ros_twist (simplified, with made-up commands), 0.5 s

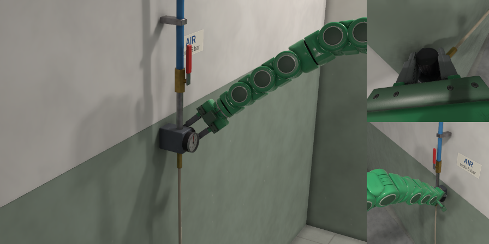R 833 156 1045, 70 31 -64, -68 2 -73, 40. Camera -24 1705 1769, 46 -81 -36, -87 -49 1

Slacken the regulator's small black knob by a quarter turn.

twist: {linear: {x: -0.001, y: 0.002, z: 0.000}, angular: {x: -0.03, y: -0.64, z: 0.00}}
gripper: {position: 0.000}
